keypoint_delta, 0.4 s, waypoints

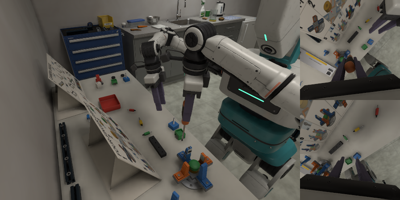R 42 467 627, 19 97 -12, 36 5 93, 46. L 118 367 439, -1 100 6, 21 -6 98, 31. Base. Camera 636, -1 57 82, 100 2 0

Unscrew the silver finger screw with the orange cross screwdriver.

R525536484429509552490502504 L503528503496504455507498515 B500500500
